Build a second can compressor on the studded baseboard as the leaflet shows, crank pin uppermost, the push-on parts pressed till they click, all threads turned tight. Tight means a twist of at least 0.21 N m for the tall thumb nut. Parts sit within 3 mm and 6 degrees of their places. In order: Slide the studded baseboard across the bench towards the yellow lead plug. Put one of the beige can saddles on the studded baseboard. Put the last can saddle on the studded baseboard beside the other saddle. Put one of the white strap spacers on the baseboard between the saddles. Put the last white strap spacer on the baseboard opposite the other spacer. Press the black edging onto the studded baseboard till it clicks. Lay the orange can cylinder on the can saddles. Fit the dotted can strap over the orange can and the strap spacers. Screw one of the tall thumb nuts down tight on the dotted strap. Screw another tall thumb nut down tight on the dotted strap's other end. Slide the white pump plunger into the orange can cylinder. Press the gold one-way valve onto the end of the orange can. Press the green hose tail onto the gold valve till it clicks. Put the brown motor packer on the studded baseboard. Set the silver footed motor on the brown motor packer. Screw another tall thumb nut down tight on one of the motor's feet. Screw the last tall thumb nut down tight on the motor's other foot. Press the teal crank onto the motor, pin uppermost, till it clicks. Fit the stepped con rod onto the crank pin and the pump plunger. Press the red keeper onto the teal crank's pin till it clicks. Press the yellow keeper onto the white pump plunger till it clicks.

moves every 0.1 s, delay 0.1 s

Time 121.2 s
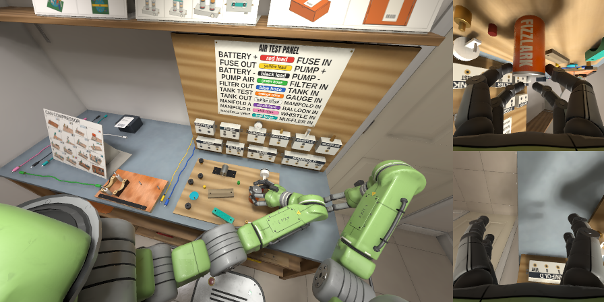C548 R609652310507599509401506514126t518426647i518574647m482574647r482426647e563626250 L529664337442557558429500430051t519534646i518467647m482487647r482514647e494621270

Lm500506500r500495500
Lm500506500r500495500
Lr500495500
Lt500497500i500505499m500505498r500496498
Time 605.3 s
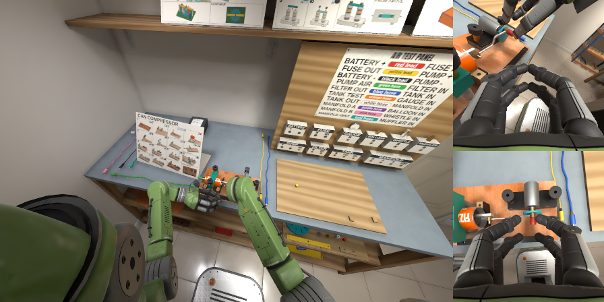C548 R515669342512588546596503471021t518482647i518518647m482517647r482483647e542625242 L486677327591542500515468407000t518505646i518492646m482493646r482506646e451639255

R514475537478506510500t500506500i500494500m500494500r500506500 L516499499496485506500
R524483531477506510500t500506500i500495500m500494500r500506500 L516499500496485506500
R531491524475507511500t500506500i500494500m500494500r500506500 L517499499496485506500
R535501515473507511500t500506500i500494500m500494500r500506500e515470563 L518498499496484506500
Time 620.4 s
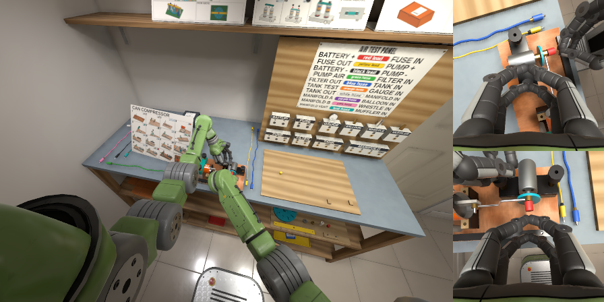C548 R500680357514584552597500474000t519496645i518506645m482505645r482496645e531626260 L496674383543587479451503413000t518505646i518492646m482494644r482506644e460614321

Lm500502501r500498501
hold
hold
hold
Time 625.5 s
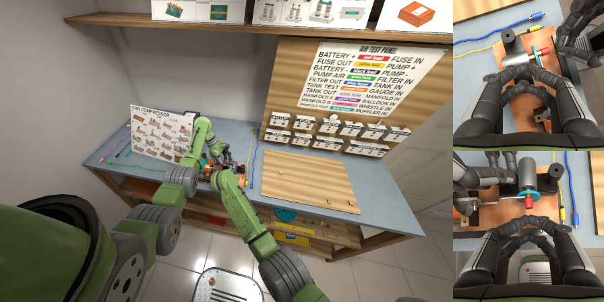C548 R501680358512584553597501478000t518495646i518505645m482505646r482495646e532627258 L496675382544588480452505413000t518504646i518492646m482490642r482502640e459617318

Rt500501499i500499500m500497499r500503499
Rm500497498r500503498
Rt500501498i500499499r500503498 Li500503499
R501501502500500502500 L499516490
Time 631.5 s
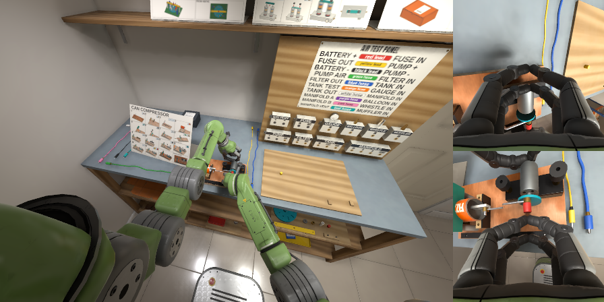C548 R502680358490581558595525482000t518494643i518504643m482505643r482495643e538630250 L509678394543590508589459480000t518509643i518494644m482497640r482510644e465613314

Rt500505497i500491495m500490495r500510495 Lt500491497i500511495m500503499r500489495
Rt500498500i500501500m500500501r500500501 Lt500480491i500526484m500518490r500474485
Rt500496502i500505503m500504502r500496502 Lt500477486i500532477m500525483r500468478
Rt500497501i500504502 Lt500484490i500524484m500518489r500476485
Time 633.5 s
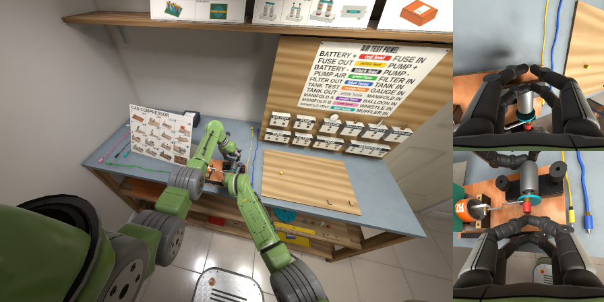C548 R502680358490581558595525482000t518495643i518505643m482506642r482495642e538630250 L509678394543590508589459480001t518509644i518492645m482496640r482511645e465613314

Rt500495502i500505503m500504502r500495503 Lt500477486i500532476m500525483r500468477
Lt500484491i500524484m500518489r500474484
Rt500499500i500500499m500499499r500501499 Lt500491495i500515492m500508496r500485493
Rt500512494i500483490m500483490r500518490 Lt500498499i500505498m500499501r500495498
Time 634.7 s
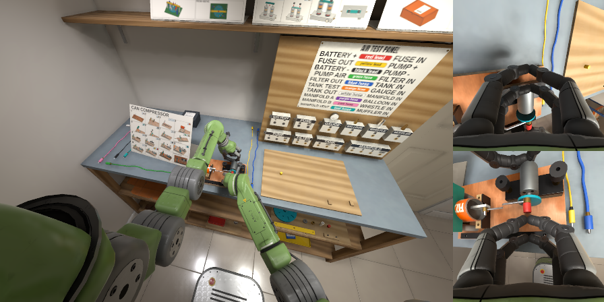C548 R502680358490581558595525481000t518491643i518507644m482508643r482493643e538630250 L509678394543590508589459480000t518505642i518496644m482498638r482507642e465613313

Rt500508497i500489495m500489495r500511495 Lt500499500i500504498m500497503r500497500
Rt500519491i500473484m500474485r500526485 Lt500504502i500497502m500491506r500504503
Rt500524487i500468478m500469478r500532478 Li500497502m500492505
Rt500516491i500477485m500477485r500523485 Li500498501
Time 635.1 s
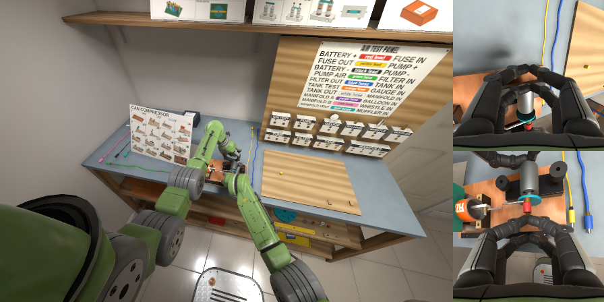C548 R502680358490581558595525482000t519494643i518504643m482505643r482495642e538630250 L509678394543590508589459480000t518508644i518493645m482496641r482510644e465613314

Rt500509495i500486492m500486492r500514492 Lt500492496i500512493m500504498r500489494
Rt500502499i500496498m500496498r500504498 Lt500481490i500526483m500518489r500474484
Rt500495502i500504502m500504502r500496502 Lt500477486i500531477m500525482r500467477
Ri500504502m500504502r500496502 Lt500483490i500524485m500517489r500476485
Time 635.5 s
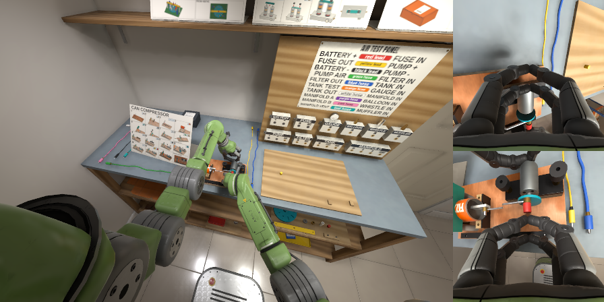C548 R502680358490581558595525482000t519493643i518505643m482506643r482494643e538630250 L509678394543590508589459480000t518506643i518496643m482498640r482508643e465613314

Rt500497501 Lt500491495i500515492m500508496r500485493
Rt500508496i500489494m500488494r500511494 Lt500498498i500505498m500499501r500495498
Rt500519490i500474484m500474484r500526484 Lt500504501i500496502m500491505r500503503
Rt500523486i500469478m500469478r500531478 Lr500503502
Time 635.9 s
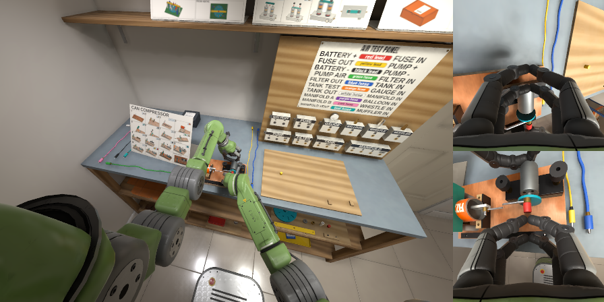C548 R502680358490581558595525482000t518493643i518505643m482506643r482494643e539630250 L509678394543590508589459480000t518507643i518495644m482497640r482508643e465613314

Rt500516491i500478486m500477486r500523486
Rt500509495i500487493m500486493r500514493 Lt500492496i500512494m500504497r500489494
Rt500502499i500496499m500496499r500504499 Lt500481490i500527483m500516488r500475484
Rt500496502i500505503m500504503r500496503 Lt500477487i500531478m500523483r500470478
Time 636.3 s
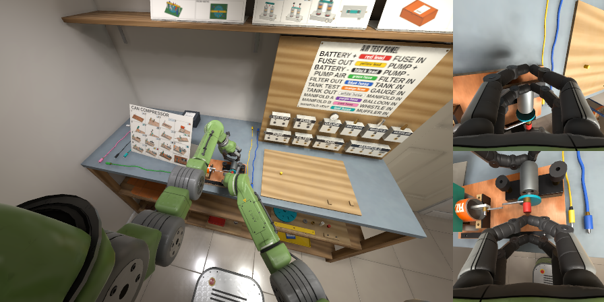C548 R502680358490581558595525482000t519494643i518504643m482505642r482495642e538630250 L509678394543590508589459480000t518507643i518495644m482497640r482509644e465613314

Rt500496502m500504502r500496502 Lt500485493i500521487m500514492r500480488
Rt500497501 Lt500493496i500512493m500504498r500489495
Rt500506497i500491496m500491496r500509496 Lt500500499i500503499m500496503r500498500
Rt500517491i500476486m500476486r500524486 Lt500504501i500497502m500491505r500503503
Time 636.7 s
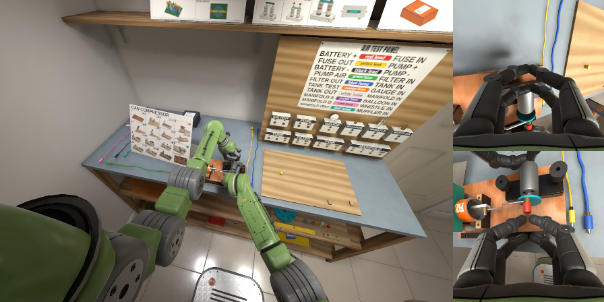C548 R502680358490581558595525482003t519490645i518508645m482509645r482491645e539630250 L509678394543590508589459480000t518506643i518495644m482497639r482508642e465613313

Rt500524486i500467477m500468477r500532477 Li500497502
Rt500517490i500476484m500475484r500524484 Lt500502501
Rt500510495i500485492m500485492r500515492 Lt500492497i500511495m500502499r500490495
Rt500503499i500494498m500494498r500505498 Lt500482491i500525484m500517490r500475485
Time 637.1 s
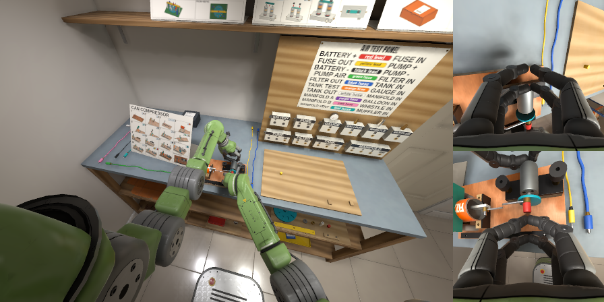C548 R502680358490581558595525482000t519494643i518504643m482505643r482495642e538630250 L509678394543590508589459480001t518509644i518493645m482496641r482510645e465613314

Rt500496502i500504502m500504502r500496502 Lt500477486i500532477m500525483r500468477
Rt500496501 Lt500484491i500523485m500516490r500476485
Ri500503501r500497501 Lt500492496i500513493m500506498r500485493
Rt500505498i500493497m500493497r500507497 Lt500499499i500504498m500496502r500495498
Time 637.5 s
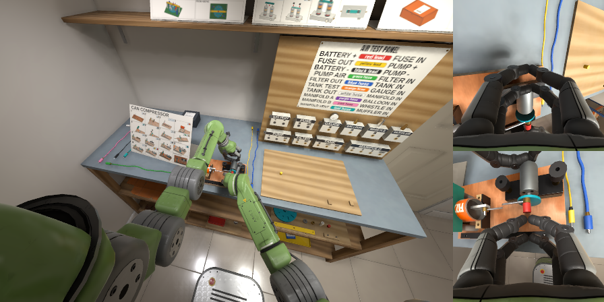C548 R502680358490581558595525482001t519490644i518507645m482508644r482492644e538630250 L509678394543590508589459480000t518506643i518496644m482499639r482509644e465613314

Rt500516492i500478487m500478487r500522487 Lt500504501i500497502m500490505r500501501
Rt500524486i500468477m500467477r500533477 Lr500501501
Rt500519489i500474482m500473483r500527483 Lt500502501
Rt500511494i500483490m500482490r500518490 Lt500495499i500507497m500499501r500493497
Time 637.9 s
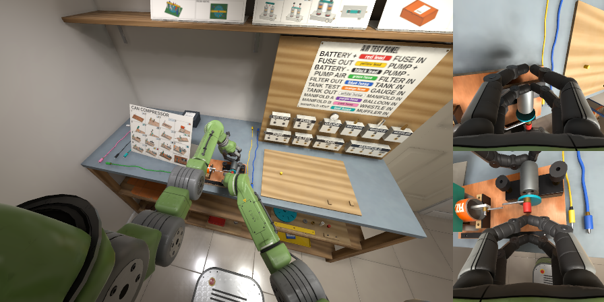C548 R502680358490581558595525482000t519494643i518504643m482505642r482495642e539630250 L509678394543590508589459480000t518509644i518493645m482497641r482511645e465613314

Rt500504498i500492497m500492497r500508497 Lt500493498i500509496m500501500r500492496
Rt500497501i500502501m500502501r500498501 Lt500492497i500510495m500502499r500491495
Rt500496501i500504502m500504502r500497502 Lt500497499i500505498m500497501r500495498
Rm500503501r500497501 Lt500501501i500499501m500492504r500500501
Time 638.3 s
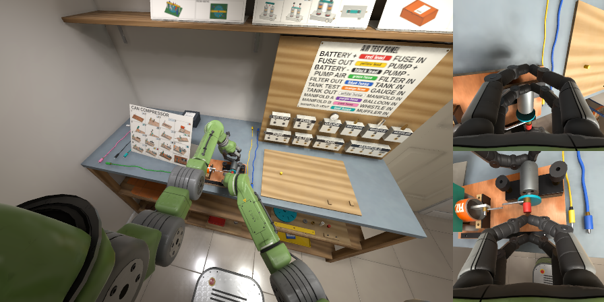C548 R502680358490581558595525482000t519492644i518506644m482507644r482493644e538630250 L509678394543590508589459480000t518506644i518495645m482497640r482510644e465613314

Rt500505498i500494497m500494497r500506497
Rt500516492i500478487m500478487r500521487 Lm500493504
Rt500524486i500468477m500468477r500531477 Lt500494498i500508496m500501500r500492496
Rt500519490i500474483m500474483r500525483 Lt500488494i500518490m500510495r500482490
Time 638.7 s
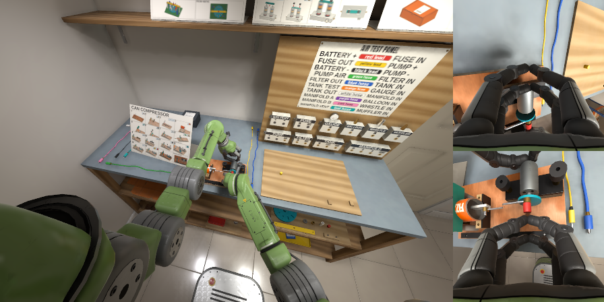C548 R502680358490581558595525482000t519494643i518504643m482505643r482495642e538630250 L509678394543590508589459480000t518508645i518493646m482497641r482510646e465613314

Rt500511494i500483490m500484491r500516491 Lt500488493i500518489m500511494r500482489
Rt500504498i500492496m500493497r500507497 Lt500496498i500508496m500501500r500491496
Rt500497501i500502501m500503502r500497502 Lt500502501i500499501m500492504r500500501
Rt500496501i500504502m500505502r500495502 Lt500502501i500498501
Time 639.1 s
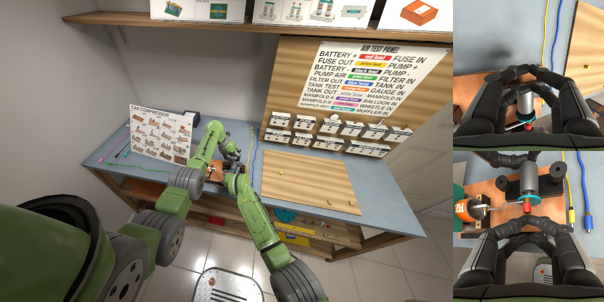C548 R502680358490581558595525482000t519494643i518505643m482506643r482494642e538630250 L509678394543590508589459480000t518506644i518495645m482498641r482509645e465613314

hold
Rt500505498i500493497m500493497r500507497 Lt500495497i500508496m500500499r500492496
Rt500516492i500478487m500477488r500523488 Lt500484491i500523486m500513491r500478486
Rt500524486i500467477m500467478r500533478 Lt500482490i500526483m500518488r500474483
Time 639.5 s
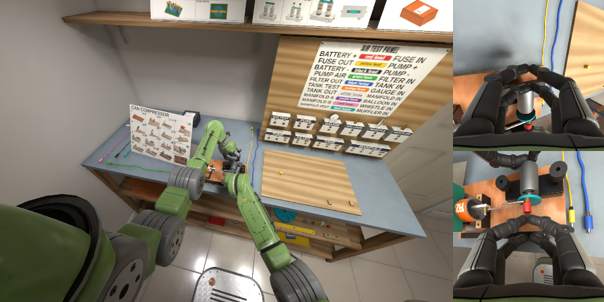C548 R502680358490581558595525482000t519493643i518505644m482506643r482494643e538630250 L509678394543590508589459480000t518507644i518495645m482497641r482509645e465613314

Rt500519490i500474483m500474483r500526484 Lt500489495i500516491m500509496r500483491
Rt500511494i500483490m500483490r500517490 Lt500497498i500506497m500499501r500493497
Rt500504498i500492497m500492497r500508497 Lt500503501i500498501m500491505r500502501
Rt500497501i500502501m500502501r500498501 Li500498501m500491504
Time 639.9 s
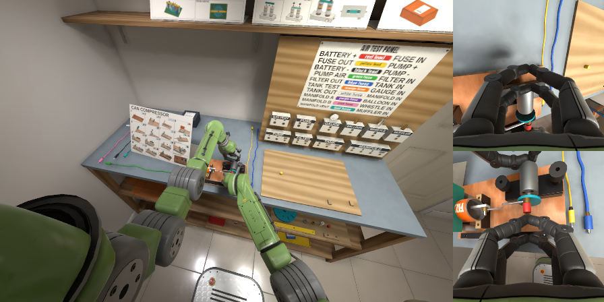C548 R502680358490581558595525482000t519494643i518505643m482505643r482495642e538630250 L509678394543590508589459480000t518507644i518495644m482498640r482509645e465613313

Rt500496501i500504502m500504502r500496502
Rm500503501 Lt500496498i500505497m500498501r500494497
Rt500503499i500495498m500495498r500504498 Lt500485492i500521488m500511493r500479488
Rt500515493i500479488m500480488r500520489 Lt500477486i500532477m500523483r500468477
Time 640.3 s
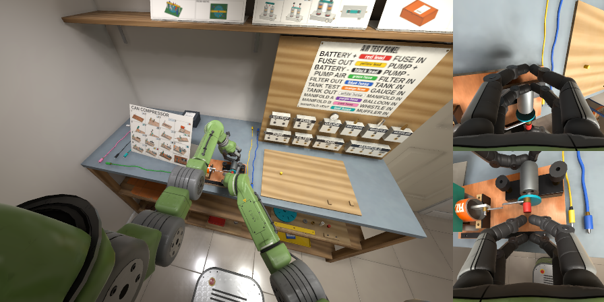C548 R502680358490581558595525482002t519491644i518508645m482509644r482492644e538630250 L509678394543590508589459480000t518507644i518494644m482497641r482510645e465613314

Rt500524486i500468477m500468478r500532478 Lt500484490i500524485m500516489r500475484
Rt500520489i500473482m500473482r500527482 Lt500491495i500514492m500506497r500485492
Rt500512494i500482490m500482490r500518490 Lt500499499i500504498m500496502r500495498
Rt500505497i500491496m500491496r500508496 Lt500504501i500497502m500490505r500502501
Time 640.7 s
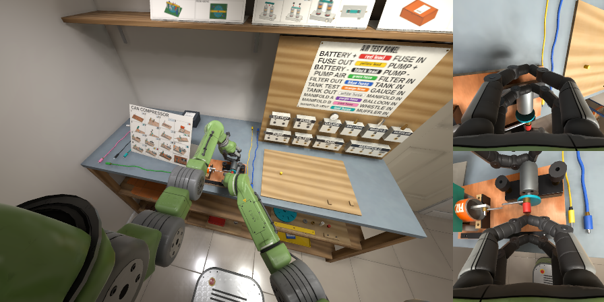C548 R502680358490581558595525482000t519495643i518504643m482505642r482495642e538630250 L509679394543590508589459480000t518506643i518495644m482499639r482509644e465613313

Rt500498500i500501501m500501501r500499501 Li500497502r500502501
Rt500496501i500504502m500504502r500496502
Lt500490496i500513493m500504498r500487494
Rt500502499i500496498m500496498r500504498 Lt500480490i500527482m500517488r500474483
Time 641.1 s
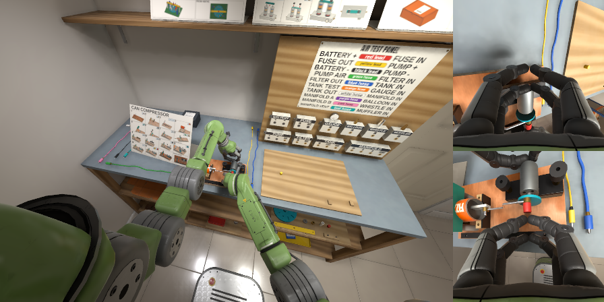C548 R502680358490581558595525482000t519491644i518507645m482508644r482492644e538630250 L509678394543590508589459480000t518509644i518493645m482497641r482511645e465613314

Rt500514492i500480488m500480488r500520488 Lt500477486i500531476m500523482r500469477
Rt500523486i500468477m500468478r500532478 Lt500485491i500523485m500515490r500476485
Rt500519489i500474482m500473482r500527482 Lt500492495i500514492m500505497r500486492
Rt500512494i500483490m500482490r500518490 Lt500499499i500504498m500496502r500495498
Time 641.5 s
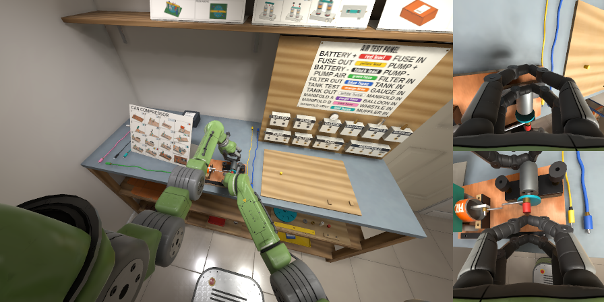C548 R502680358490581558595525482000t519494642i518504643m482505642r482495642e538630250 L509679394543590508589459480000t518505643i518495643m482499638r482509643e465613313

Rt500505498i500492496m500492496r500508496 Lt500504502i500497502m500490506r500502502
Rt500498501i500502501m500501501r500498501 Li500497502
Rt500496501i500505502m500504502r500496502
Rt500496501i500504502r500496502 Lt500495498i500508497m500499501r500493497
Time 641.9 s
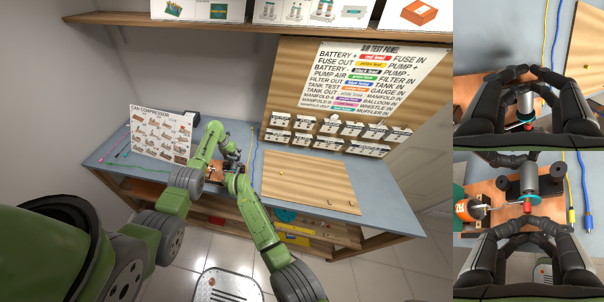C548 R502680358490581558595525482000t519492644i518506644m482507643r482493643e539630250 L509678394543590508589459480000t518509644i518493645m482496641r482511645e465613313

Rt500504499i500494498m500495498r500505498 Lt500483492i500523487m500514492r500477487
Rt500516493i500478488m500479488r500521488 Lt500476485i500532476m500525482r500467476
Rt500524486i500467477m500468477r500533477 Lt500481488i500526481m500520486r500471481
Rt500518489i500474482m500474483r500526483 Lt500489493i500518489m500510494r500480489
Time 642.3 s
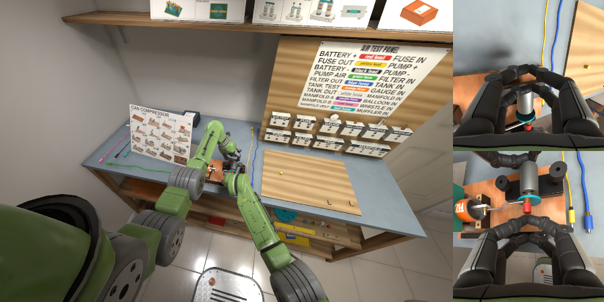C548 R502680358490581558595525481000t519494643i518505643m482505642r482495642e538630250 L509679394543590508589459480000t518505643i518496644m482500639r482509644e465613313

Rt500511494i500483490m500483491r500517491 Lt500496498i500508496m500501500r500490496
R499499499t500504498i500492496m500493497r500507497 L497502498t500503501i500498501m500491505r500500501
R499499500t500497501i500502502m500503502r500497502 L497502499t500504501i500496501m500490504r500502501
R499499501t500496501i500504502m500504502r500496502 L497503499i500497501m500490504
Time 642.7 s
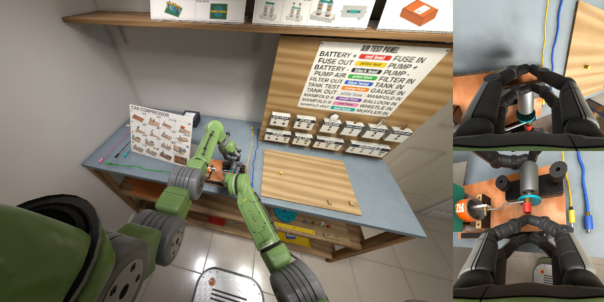C548 R502680358490581558595525482000t519494643i518505643m482506643r482494643e538630250 L509679394543590508589459480000t518508644i518494644m482498640r482510645e465613314

L497504499t500496498i500506497m500497501r500494497
Rt500504499i500495498m500495498r500505498 L497504498t500484493i500521488m500510494r500479488
Rt500515493i500479488m500479488r500521488 Lt500476486i500533477m500520485r500468477
Rt500524487i500468478m500467478r500533478 Lt500480489i500528482m500517488r500470480
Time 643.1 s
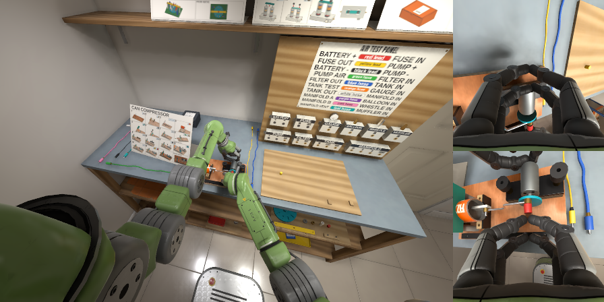C548 R502680359490581558595525482000t519493644i518506644m482507643r482494644e538630251 L508679395543590507589459480000t518506643i518495643m482500638r482511645e465613315

Rt500519489i500473481m500472482r500528482 Lt500488493i500519489m500508495r500479488
Rt500512493i500482489m500482489r500518489 L496502498t500495497i500510495m500499501r500488495
Rt500504497i500491495m500491496r500509496 Lt500502501i500500501m500490506r500498501
Rt500497501i500501501m500501501r500499501 Lt500504501i500497502m500488506r500500501
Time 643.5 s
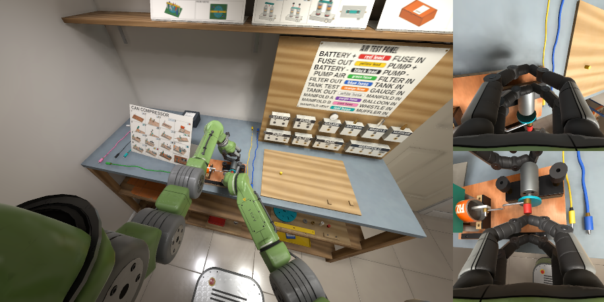C548 R502680359490581558595525482000t519495643i518505644m482505643r482495643e538630251 L508679395544590507589459480000t518506643i518495644m482500638r482511644e465613315

Rt500496501i500504502m500504502r500496502 Lm500489506
R499500500t500497501 Lt500501500
Rt500503499i500496498m500496498r500504498 Lt500490496i500514493m500502499r500486493
Rt500514493i500480488m500480488r500520488 Lt500479489i500528482m500514490r500473482
